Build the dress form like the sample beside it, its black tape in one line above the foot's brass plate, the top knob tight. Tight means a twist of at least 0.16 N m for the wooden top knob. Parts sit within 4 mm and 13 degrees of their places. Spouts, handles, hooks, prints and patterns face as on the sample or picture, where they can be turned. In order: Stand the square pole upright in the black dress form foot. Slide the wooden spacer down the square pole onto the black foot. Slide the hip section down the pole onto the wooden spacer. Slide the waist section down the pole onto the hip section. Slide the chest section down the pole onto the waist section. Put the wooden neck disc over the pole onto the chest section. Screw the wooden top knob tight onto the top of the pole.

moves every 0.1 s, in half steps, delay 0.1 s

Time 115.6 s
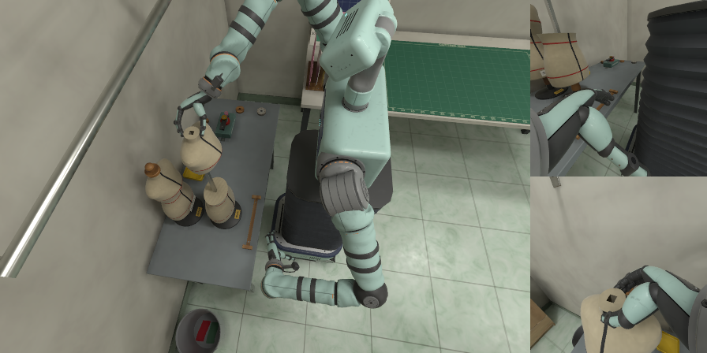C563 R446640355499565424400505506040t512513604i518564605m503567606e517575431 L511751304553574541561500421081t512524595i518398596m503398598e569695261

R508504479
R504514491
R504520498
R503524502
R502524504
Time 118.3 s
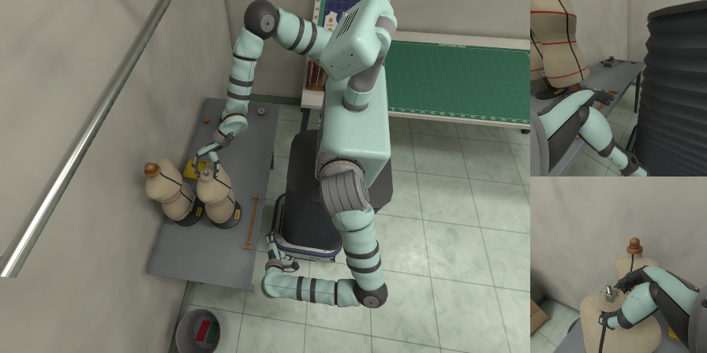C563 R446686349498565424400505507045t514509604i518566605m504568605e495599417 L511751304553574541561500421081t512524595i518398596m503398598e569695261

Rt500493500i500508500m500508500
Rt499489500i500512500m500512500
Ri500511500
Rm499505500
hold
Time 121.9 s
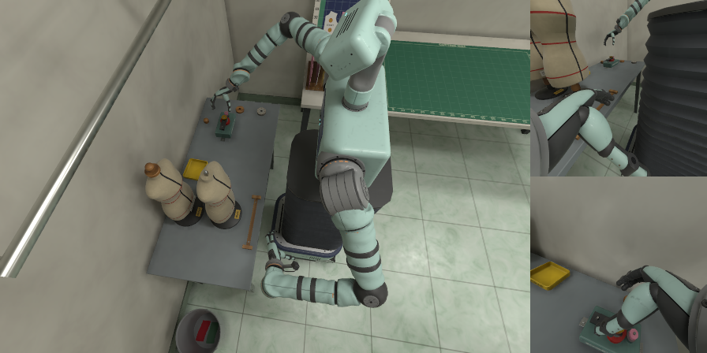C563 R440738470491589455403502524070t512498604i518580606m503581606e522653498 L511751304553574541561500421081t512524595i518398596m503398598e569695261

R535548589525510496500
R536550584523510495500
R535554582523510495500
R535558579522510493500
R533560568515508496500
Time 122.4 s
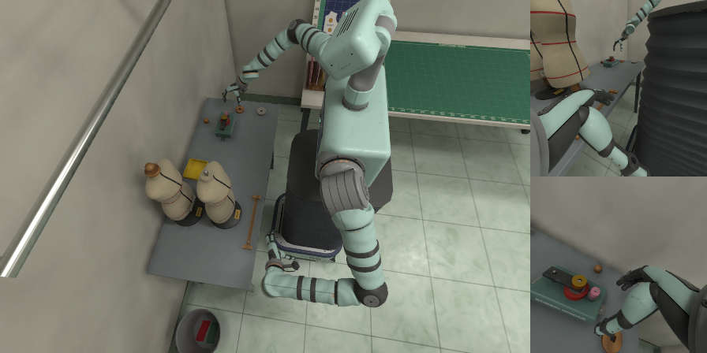C563 R450754495492597477406501534070t512498604i518580606m503581606e530663500 L512751305553575541561500421081t512524595i518398596m503398598e569695261

R527562556
R516548536503500500500
R504528515
R501516506
R500508503
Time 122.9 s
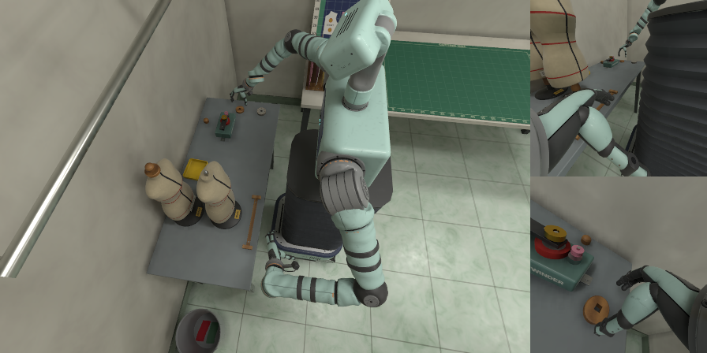C563 R455768508494598483407500537070t512498604i518580606m503581606e526670496 L511751305553575541561500421081t512524595i518398596m503398598e569695261

hold
R501498498
hold
hold
hold
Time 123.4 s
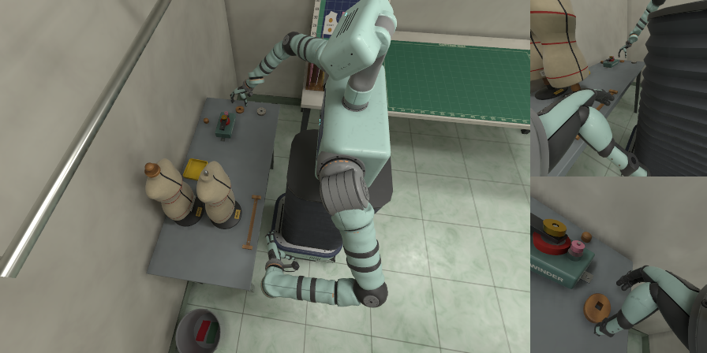C563 R455770508494598484407500537070t512498604i518580606m503581606e525671495 L511751305553575541561500421081t512524595i518398596m503398598e569695261

hold
hold
R500496497
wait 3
R502512494
R502526487
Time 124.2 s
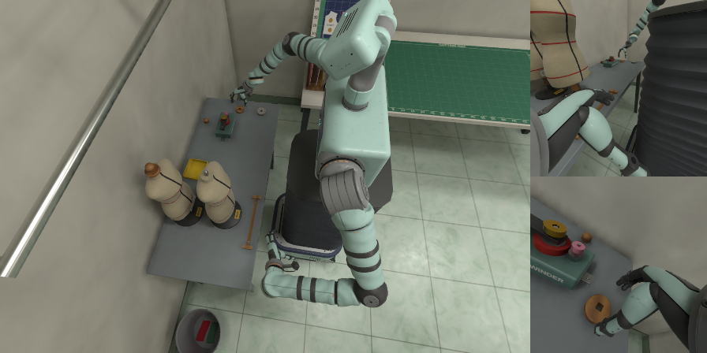C563 R455770508494598484407500537070t512498604i518580606m503581606e525671495 L512751305553575541561500421081t512524595i518398596m503398598e569695261

R501528488
R499526492
R499524494
R500520497
R500510500
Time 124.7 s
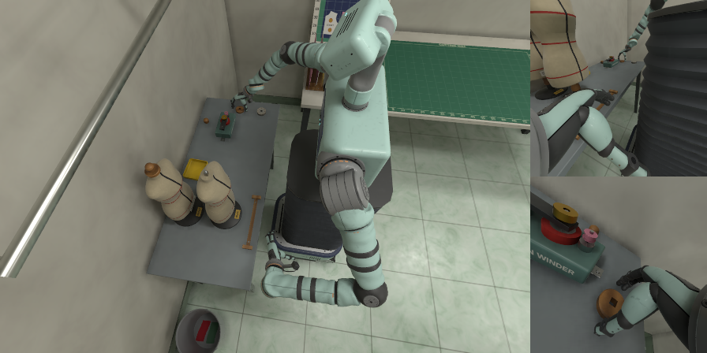C563 R455779505494598483407500537070t512498604i518580606m503581606e522678490 L511751305553575541561500421081t512524595i518398596m503398598e569695261

hold
hold
Rt500503500i500498500m500497500
Rt500505500i500496500m500495500
Rt500505500
Rt500505500i500496500m500495500
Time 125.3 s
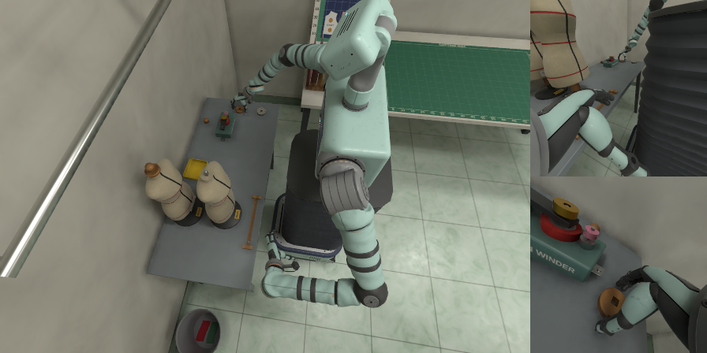C563 R455780506494598484407500537064t513501605i518577606m503578605e521680488 L512751304553575541561500421081t512524595i518398596m503398598e569695261

Rt500505500i500496500m500495500
Rt500505500i500496500m500495500
Rt500504500i500496500m500495500
Rt500504500i500496500m500495500
Rt500504500i500496500m500495500
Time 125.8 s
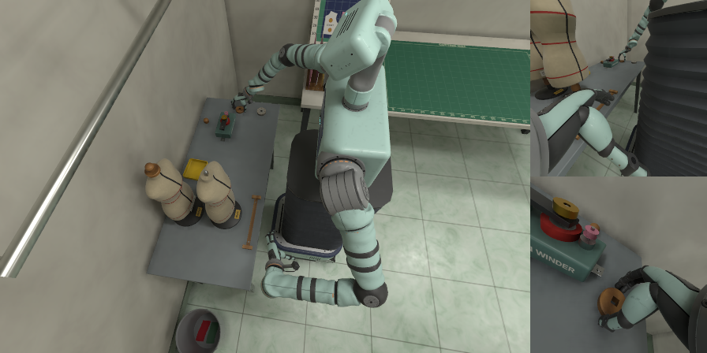C563 R455780506494598484407500537052t513508605i518571606m504573605e521680488 L512751304553575541561500421081t512524595i518398596m503398598e569695261

Rt500504500i500495500m500495500
Rt500504500i500496500m500495500
Rt500499500i500500499m500495500
Rt500501500i500499500m499500500
Rt500509500i500495500m500499500
Rt501517498i499490499m500496499
Rt501520496i499488498m500494499
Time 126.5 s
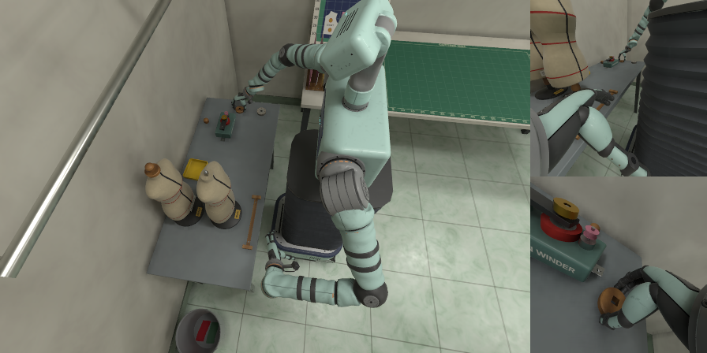C563 R455780505494598484407500537045t513511605i518567606m503568605e521679488 L512751304553575541561500421081t512524595i518398596m503398598e569695261

Ri499487498
Rt501520496i500486498m500492499
R501496498
R503486500
R503476500
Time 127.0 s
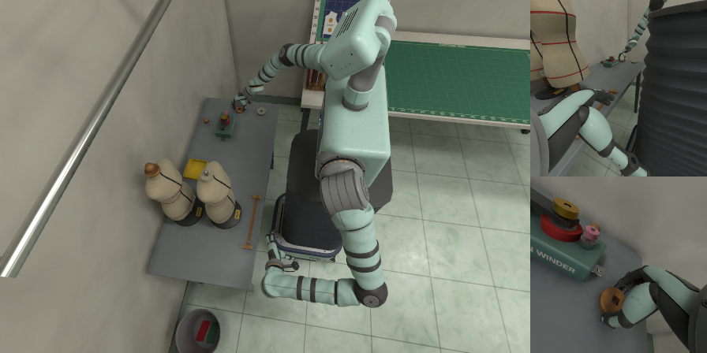C563 R455779505494598484407500537043t512512604i518567605m503568605e521679488 L511751305553574541561500421081t512524595i518398596m503398598e569695261

R503474500
R503478500
R501486498
hold
hold
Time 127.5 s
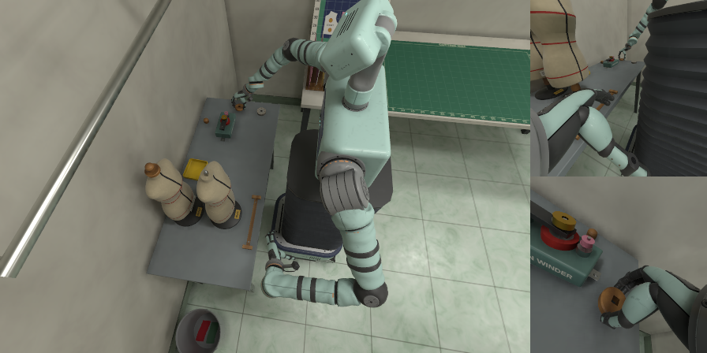C563 R455775505494598484407500537043t512512604i518567605m503567605e525676492 L512751305553575541561500421081t512524595i518398596m503398598e569695261

hold
R498468496500498500500
R494438488500494500500
R489418477500490500500
R482404467500488500500
R477400457500488500500e502426521
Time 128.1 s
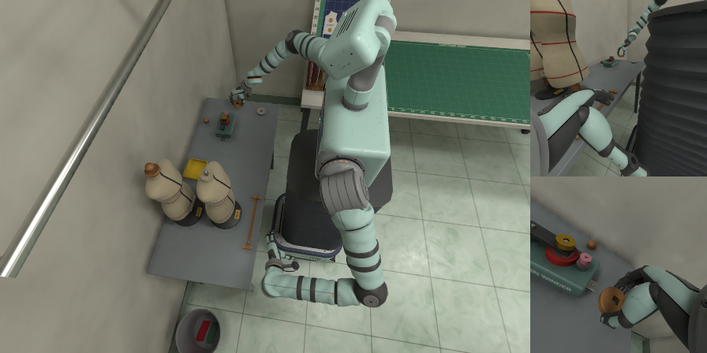C563 R453764503495599484405500533043t512512604i518567605m503567605e529669497 L512751305553575541561500421081t512524595i518398596m503398598e569695261

R474402450497490500500e495430514
R475406445497492500500e496438509
R476410441500492500500
R479412436500494500500
R483414431500496500500
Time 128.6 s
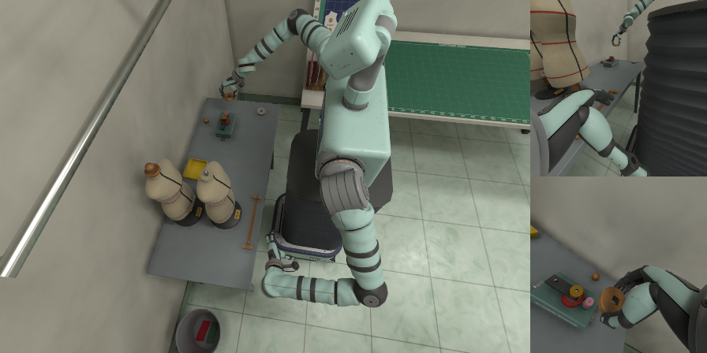C563 R446738489495599483403500524043t512512604i518567605m503567605e529651501 L511751305553574541561500421081t512524595i518398596m503398598e569695261

R487420425
R493424421498498499500
R498428417
R503432414500498500500
R504434412t503520497i498486498
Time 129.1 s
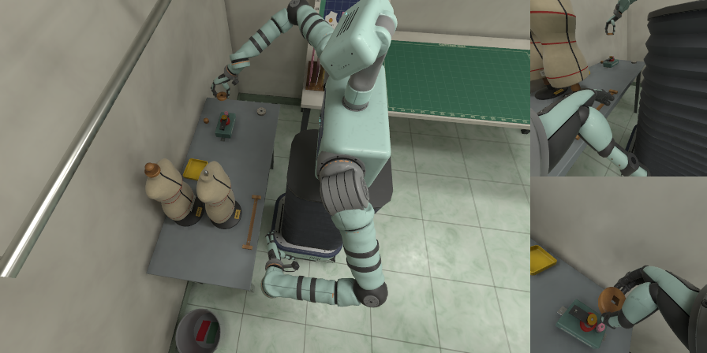C563 R443716469496599483402500522043t512512604i518567605m503567605e527642501 L511751305553575541561500421081t512524595i518398596m503398598e569695261

R507434411
R508436410
R509440408
R511442409500498500500
R511440409t500520496m501494499e453468466
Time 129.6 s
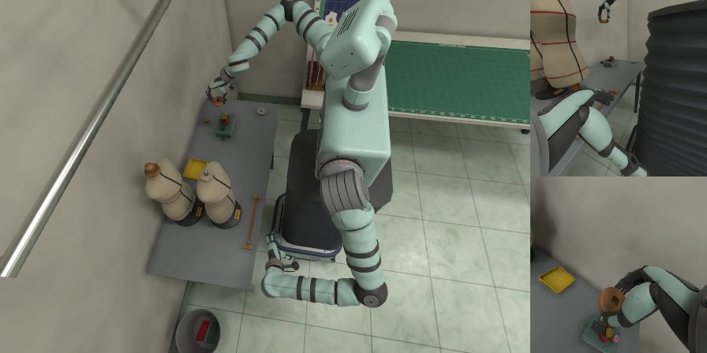C563 R444699443496599484402500522043t514512605i517567605m503567605e520636497 L511751304553575541561500421081t512524595i518398596m503398598e569695261

R512442408
R513444406
R514446404
R515448407
R516448406500500500500
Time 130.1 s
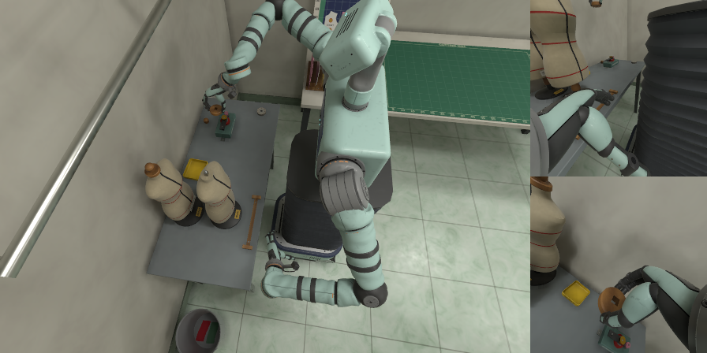C563 R447684417496599484402499521043t513512605i517567605m503567605e506627485 L511751304553574541561500421081t512524595i518398596m503398598e569695261

R514450404
R515452403
R515456403500498500500
R513464409
R511472419
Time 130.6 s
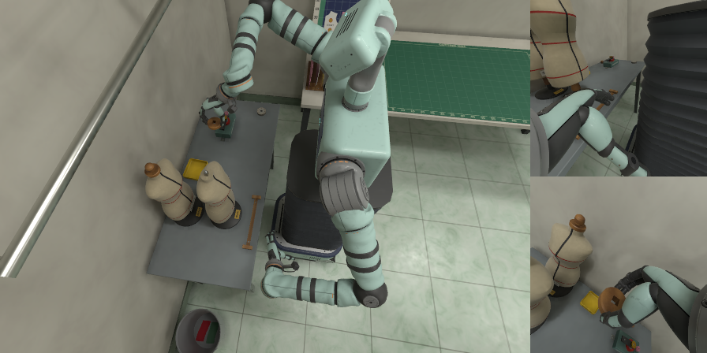C563 R451671390496599485402499521043t513512605i517567605m503567605e493618464 L511751304553574541561500421081t512524595i518398596m503398598e569695261

R506484443
R503494468
R502498484
R502498494
Rt500520496m501493498
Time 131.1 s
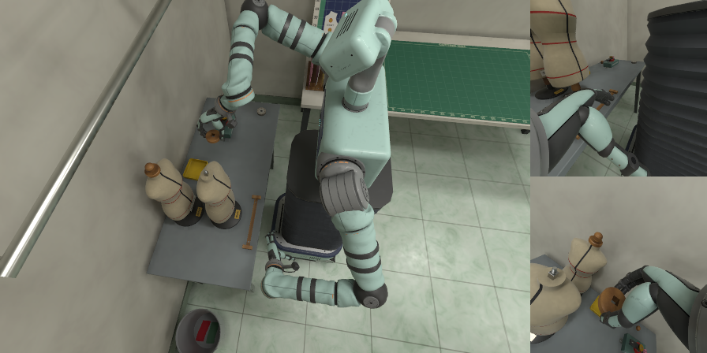C563 R452668375496599485402499520043t513512605i517567605m503567605e489615451 L511751304553574541561500421081t512524595i518398596m503398598e569695261

R503496500
hold
hold
hold
hold
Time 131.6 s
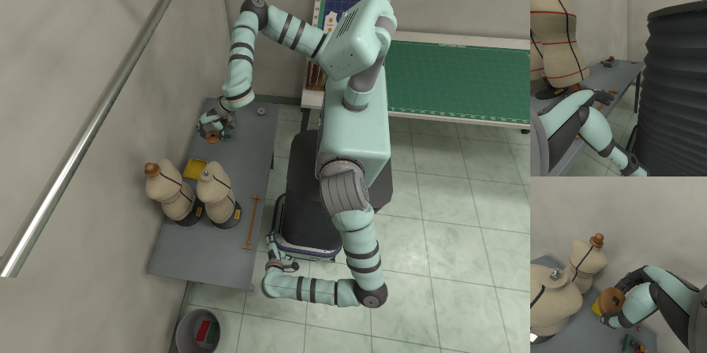C563 R452668375496599484402499520043t512512605i517567605m503567605e489615450 L511751304553574541561500421081t512524595i518398596m503398598e569695261

hold
R503498502
R504498505
R504498505
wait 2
R498498479
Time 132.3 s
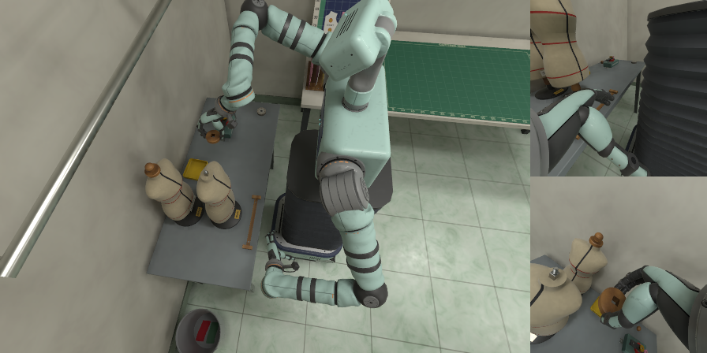C563 R452668375496599484402499520043t512512605i517567605m503567605e489615451 L511751304553574541561500421081t512524595i518398596m503398598e569695261

R492498453e484508450
R488498435e483510431
R488498427e486508426
R488498430
R490496439
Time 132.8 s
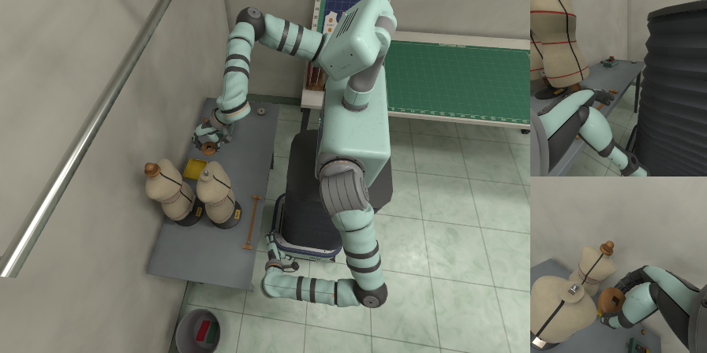C563 R449669362497599485402500520043t512512605i517567605m503567605e486616437 L511751304553574541561500421081t512524595i518398596m503398598e569695261

R492496453
R494498467
R497502476
R499508484
R500516493
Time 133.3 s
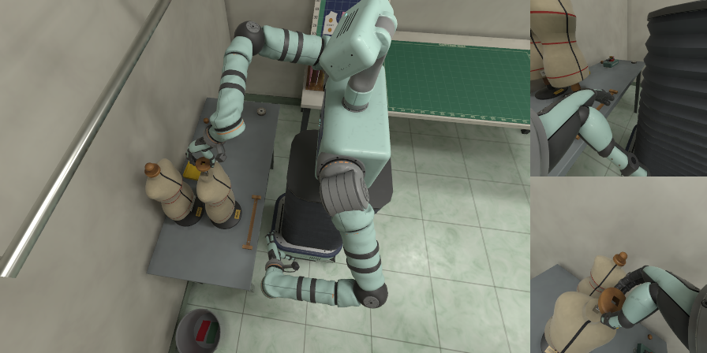C563 R447669349496599485402500520043t512512605i517567605m503567605e485617424 L511751304553574541561500421081t512524595i518398596m503398598e569695261

R502522501
R502524504
R503522502
R503522502
R503522502
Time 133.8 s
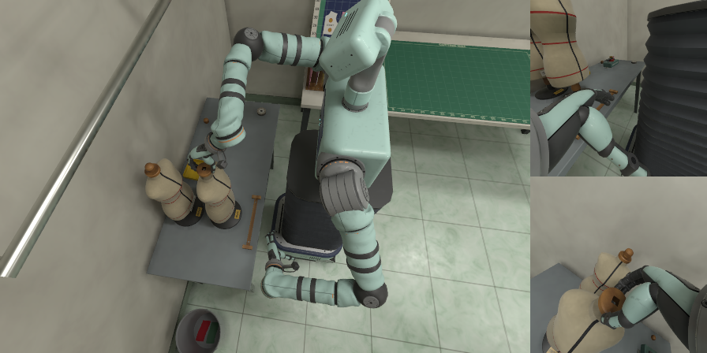C563 R446676348496599484402499520043t512512605i517567605m503567605e484621423 L511751304553574541561500421081t512524595i518398596m503398598e569695261

R502520501
R502516501
R502508504
hold
hold
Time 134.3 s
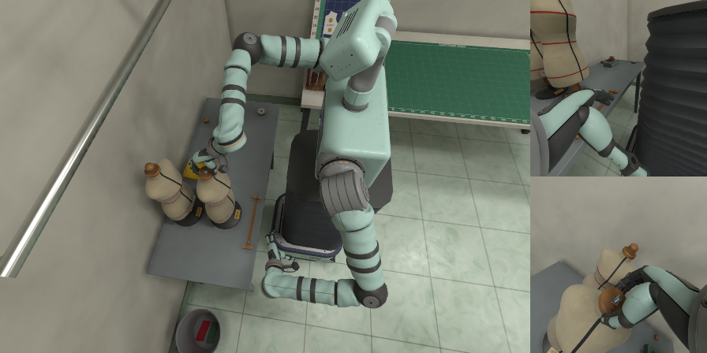C563 R446681348496599484402499520043t512512604i517567605m503567605e484624423 L511751304553574541561500421081t512524595i518398596m503398598e569695261

R502500501
Rt502515498i500490499m500495500
Rt501505500i500497500m500498500
Rt500499500i500501500m500501500
hold
Rt500499500i500502500m500502500
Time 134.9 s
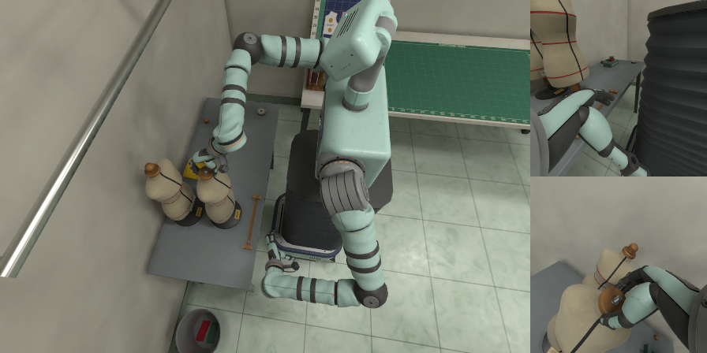C563 R446681348496599484402499520046t512510605i517568606m503568605e484624423 L511751304553574541561500421081t512524595i518398596m503398598e569695261

Rt500498500i500502500m500503500
Rt500494500i500506500m500506500
Rt500489500i500510500m500510500
Rt500491500
Rt501495500
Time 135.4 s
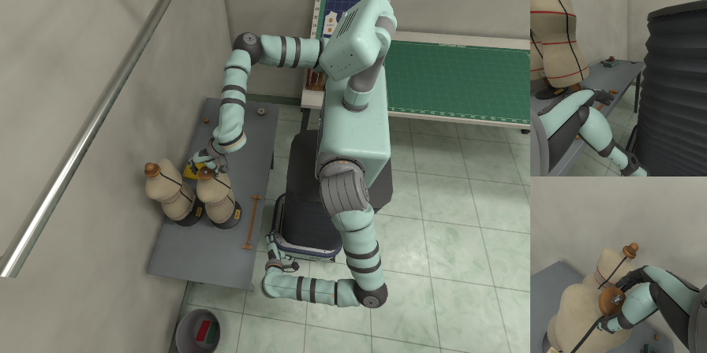C563 R446681348496599484402499520063t512502605i518577606m503577605e484624423 L511751304553574541561500421081t512524595i518398596m503398598e569695261

R503494502
R504474505e501494506
R503450510
R503438512
R507434517500502500500
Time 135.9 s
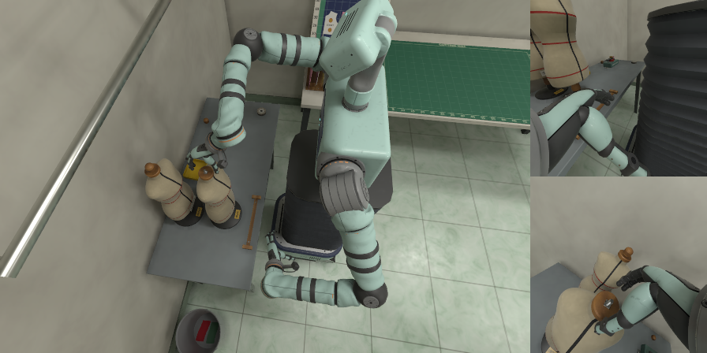C563 R446674349496599484402499520068t513499605i518579606m503580605e484622424 L511751304553574541561500421081t512524595i518398596m503398598e569695261

R512438538501512498500
R517450562504520498500
R522466582506524499500
R525480596506526499500e514474559
R524490603505526496500
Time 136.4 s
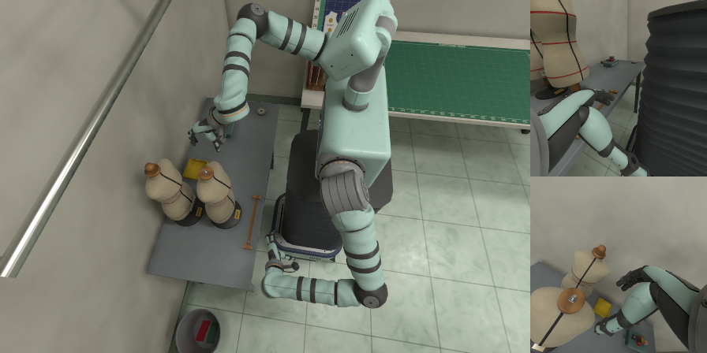C563 R450662364494599487406499535068t513499605i518579606m503580605e488610433 L511751304553574541561500421081t512524595i518398596m503398598e569695261

R523494605505526496500
R524496603505526496500
R526498602505526496500
R526500605505526496500
R526502605505524496500e532496569
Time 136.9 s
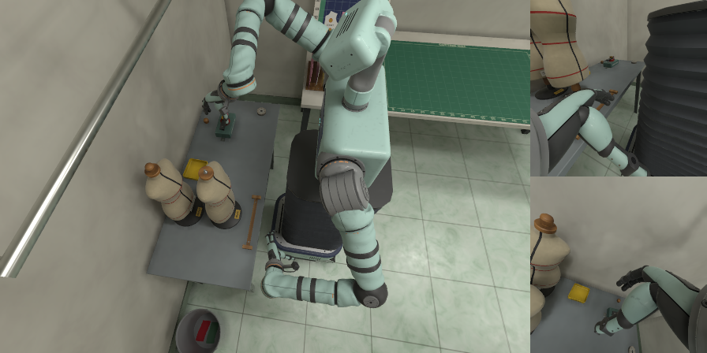C563 R456661393494600492418500557068t513499605i518579606m503580605e494605453 L511751304553574541561500421081t512524595i518398596m503398598e569695261

R524504603505524496500e534500569
R523504605504524498500e541500566
R524504603502522497500
R526504605503522495500
R526504605503520495500
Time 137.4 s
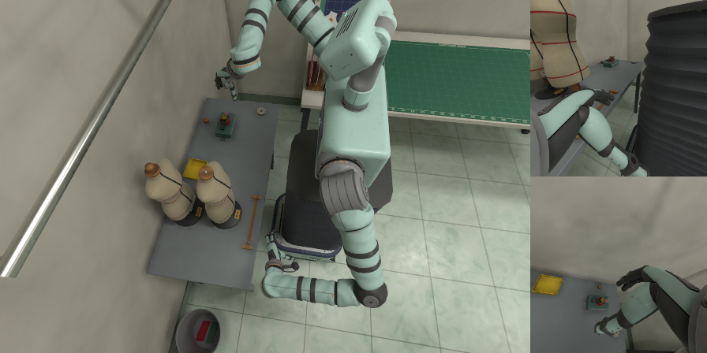C563 R462662421496600496431500573068t513499605i518579606m503580605e505604472 L511751304553574541561500421081t512524595i518398596m503398598e569695261

R526506605502520497500
R524506603504518498500
R524506601504518498500
R521504594501516498500
R520504583501514498500
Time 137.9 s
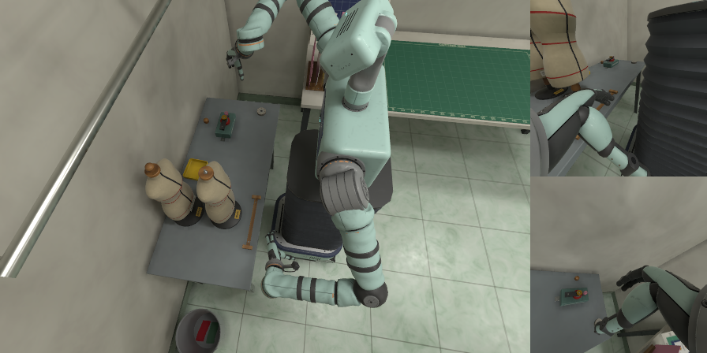C563 R468664449497600498445500584068t513499605i518579606m503580605e523607489 L512751304553574541561500421081t512524595i518398596m503398598e569695261

R516502560503510500500
R511500540503506500500
R506500519
hold
hold
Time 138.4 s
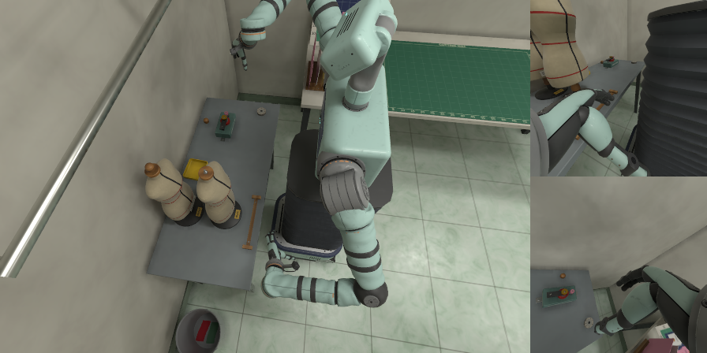C563 R471665462498600499451500587068t513499605i518579606m503580605e534609496 L512751305553575541561500421081t512524595i518398596m503398598e569695261

hold
hold
R502496501
B500501503
B499502513
B497503527
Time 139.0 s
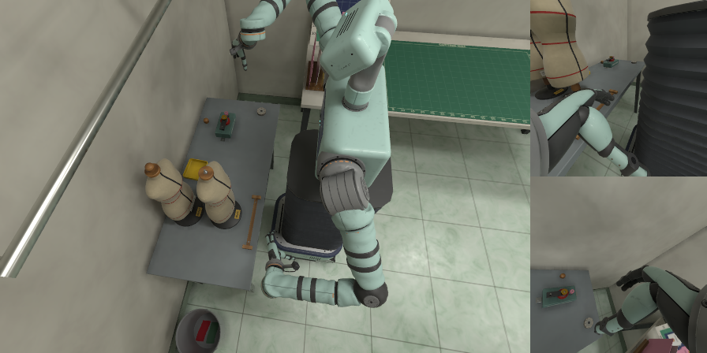C563 R471665461498600499451500587068t513499605i518579606m503580605e533609495 L512751304553575541561500421081t512524595i518398596m503398598e569695261

B495504541
B493506552
B492507561
B492508567
B492508570
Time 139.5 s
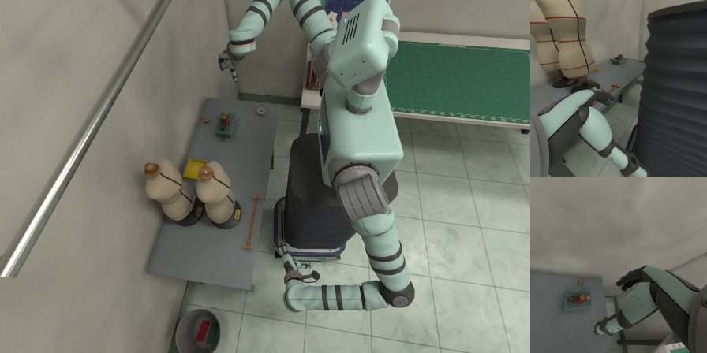C563 R460665442498600499437500577068t513499605i518579606m503580605e516609486 L526751294545575549574500433081t512524595i518398596m503398598e590695261

B491508571
B491508569
B492507563
B494506554
B495505543
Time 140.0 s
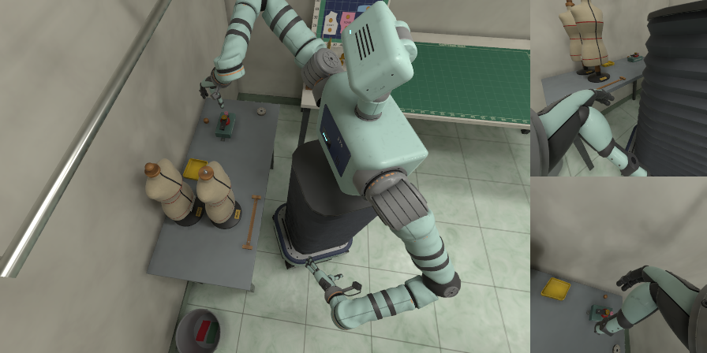C563 R449665408499600499419500558068t513499605i518579606m503580605e491609466 L552751283530574559589500454081t512524595i518398596m503398598e623695269

B496504531
B498502518
hold
hold
hold
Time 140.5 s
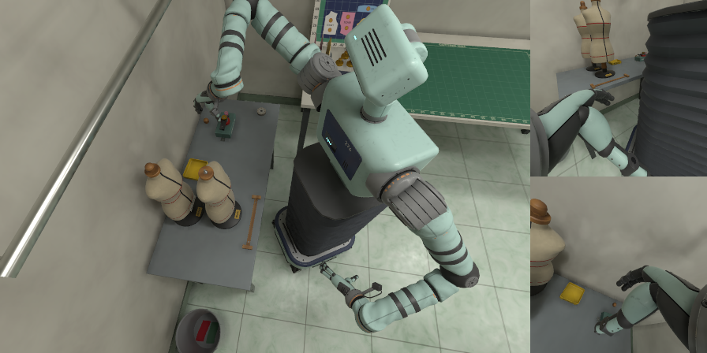C563 R447665395499600498413500549068t513499605i518579606m503580605e483609457 L563751281524574562593500464081t512524595i518398596m503398598e634695274

hold
hold
hold
R502502501 L502502501e501494488
R500516500e494524501 L502514501e503486465
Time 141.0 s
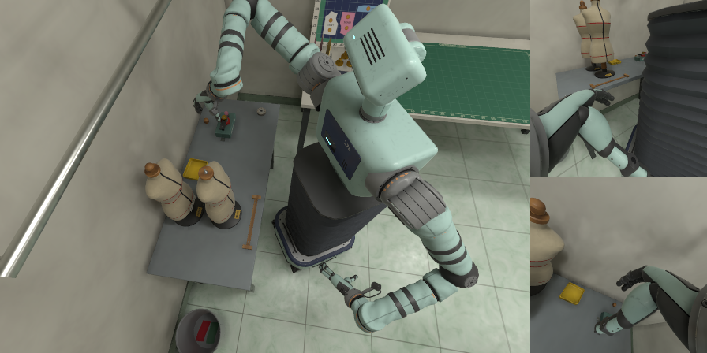C563 R447665395499600498413500550068t513499605i518579606m503580605e483609457 L562751281524575562593500464081t512524595i518398596m503398598e634695274

R500532500e489546502 L502530501e500490451
R497542500e489556502 L500542500e497500453
R499546502e489556502 L500544500e492508463
R502538501e490550503 L500538500e492510470
R503524502e493544503 L502526501e494508474
